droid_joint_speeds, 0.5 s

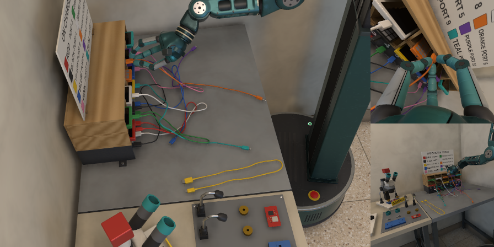R joints -12 4 85 46 -52 20, 578 172 198, 92 21 -34, 36 -81 47, 9, tips 0 -9 153, 17 10 153, -9 5 153. Torso joints 814. Base. Camera 245 1081 1058, 13 -61 -78, -99 -14 -6

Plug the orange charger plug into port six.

[0.00, 0.00, 0.00, 0.00, 0.00, 0.00, 1.00, 0.000, 0.000, 0.000, 0.000, 0.000, 0.000, 0.000, 0.000, 0.000, 0.000, 0.000, 0.000, 0.000]
